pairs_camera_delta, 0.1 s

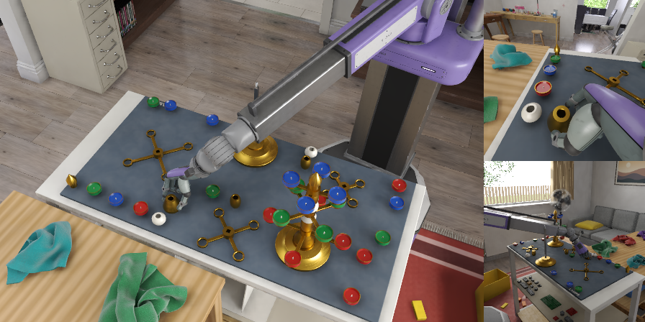R -199 119 1398, -21 92 34, -78 -37 51, 21, tips 16 20 121, 18 80 124, 7 33 77, -8 29 70, -16 30 60. Base. Camera 1163, 0 -65 -76

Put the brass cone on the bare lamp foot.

position x=+1 y=+2 z=+2 rotation rx=+0.1 ry=+0.1 rz=-0.1 grip=-15 thumb thumb_x=+2 thumb_y=+31 thumb_z=-12 index index_x=+1 index_y=-38 index_z=-9 middle middle_x=+0 middle_y=-1 middle_z=-4 ring ring_x=+0 ring_y=-1 ring_z=-4 little little_x=+0 little_y=+1 little_z=-2 | base forward=+0 left=+0 turn_left=+0.0
